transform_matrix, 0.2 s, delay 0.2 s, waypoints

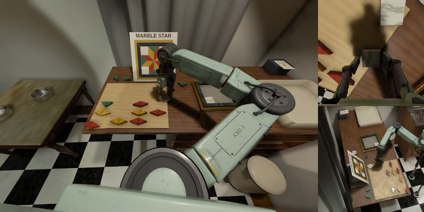R 674 14 842, 0 0 -100, 61 -79 0, 59. Base. Camera 231 7 1302, 61 6 -79, 10 -100 0
matrix: 0.793 0.609 -0.001 0.674 0.609 -0.793 0.002 0.014 0.001 -0.002 -1.000 0.842; gripper: 0.059
base: 0.000 0.000 0.000

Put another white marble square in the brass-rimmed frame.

matrix: 0.788 0.616 0.000 0.674 0.616 -0.788 0.002 0.014 0.001 -0.001 -1.000 0.839; gripper: 0.019
